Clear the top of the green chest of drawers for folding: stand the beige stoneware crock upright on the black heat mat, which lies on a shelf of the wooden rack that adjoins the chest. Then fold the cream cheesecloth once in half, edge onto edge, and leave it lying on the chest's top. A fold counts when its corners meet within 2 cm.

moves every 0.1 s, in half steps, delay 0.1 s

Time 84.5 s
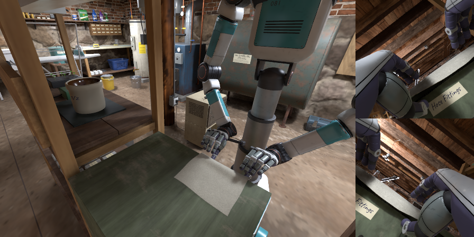C528 R535602372448537423481407469044t515518622i521577623m504578623r488577619l472579607e544550473 L557603351426536442530593520043t515481622i521423623m504423623r488423620l472421607e653548367

R489508490476500525500 L490508488472500524500
R489502490481500519500 L490500488481500519500
R491496490487500512500 L491494488488500510500
R494486494 L496488492494498504500
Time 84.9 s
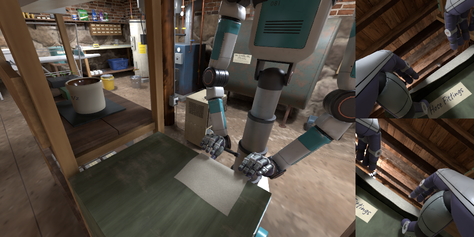C528 R532602369444514418497401485044t515518622i521577623m504578623r488577619l472579607e549552455 L555603348422513439514599503043t515481622i521423623m504423623r488423620l472421607e635551373

R497476497499502502500 L497478497
R499474502 L501474498
R499476502 L502476501
R499478502 L502480501
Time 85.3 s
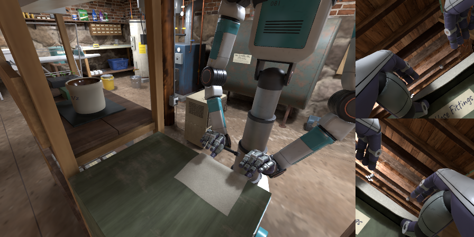C528 R532598369443512418498401486044t515518622i521577623m504578623r488577619l472579607e547552457 L554598348423511438513599502043t515482622i521423623m504423623r488423620l472421607e638551370

R501482503 L502482501
R501488503 L502488501
L502494501
L502498501
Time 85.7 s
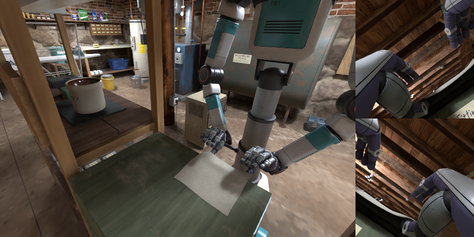C528 R532594369443512418498401486044t515518622i521577623m504578623r488577619l472579607e545551461 L555595348423512438513599502043t515482622i521423623m504423623r488423620l472421607e642550368

hold
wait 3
L500502500
hold
hold
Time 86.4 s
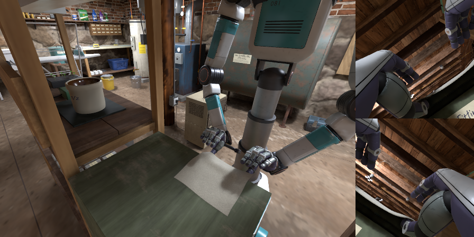C528 R532594369443512418498401486044t515518622i521577623m504578623r488577619l472579607e545551461 L555595348423512438513599502043t515482622i521423623m504423623r488423620l472421607e642550368

Ri500497500m500499500 Li500503500r500501500
R500500500501500498500t500503501i500493500m500495500r500496500l500496501 Lt500496500i500507500m500504500r500504500l500504501
R500502500503500497500t500505501i500492500m500494500r500495500l500495501 L500502500503500499500t500495500i500508500m500505500r500506500l500505501
R499502502503500497500t500505500i500492500m500494500r500495500l500495501 L500502500503500497500t500495500i500508500m500505500r500506500l500505501
R499502502503500497500t500505500i500492500m500494500r500495500l500495500 L502502501503500497500t500496500i500508500m500505500r500506500l501506500
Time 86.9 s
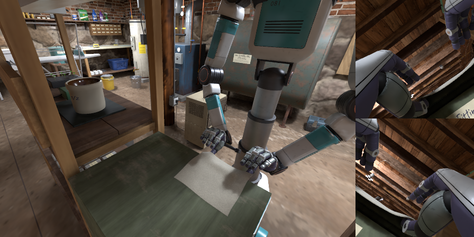C528 R532595369444514419497401485037t515520622i521571623m504574623r488574619l473576607e544551462 L555596348423512438514599502036t515479622i521429623m504426623r488426620l472424607e642550368

R500502500503500497500t500505500i500492499m500494500r500495500l500496500 L502502501503500497500t500496500i500508499m500505500r500506500
R500502500503500497500t500505500i500493499m500494500r500495500l500496500 L500504500504500495500t500496500i500507499m500505500r500506500l500504500
R500502500503500497500t500505500i500495499m500494500r500495500l500494500 Lt500495500i500505499m500505500r500506500l500505500
R500502500503500497500t500505500m500494500r500495500l500494500 L500500500503500497500t499495500m500505500r500506500l500506500
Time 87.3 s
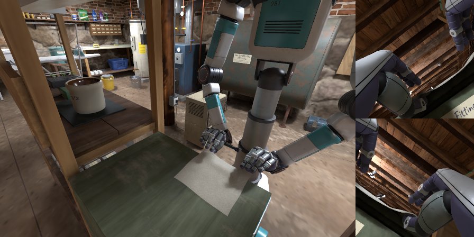C528 R532595369444517419495402483023t515526622i521561622m504566623r488568619l473570608e544551463 L555597348423516438517598505023t516474622i521439622m504432623r488434620l473430608e644550367

R500502500503500497500t500506500i500497500m500494500r500495500l500495500 L500502500503500497500t499495500i500503499m500505500r500506500l500505500
R499502502503500497500t500506500i501500500m500494500r500495500l500495500 L501502498503500497500t500495500i499500500m500505500r500506500l500505500
R499502502503500497500t500506500i500499500m500494500r500495500l500495500 L500502500503500497500t500495500i500499501m500505500r500506500l500504500
R500502500503500497500t500505499i500497499m500494499r500495500l500495500 L502502501503500497500t500495500m500505500r500506500l500505500
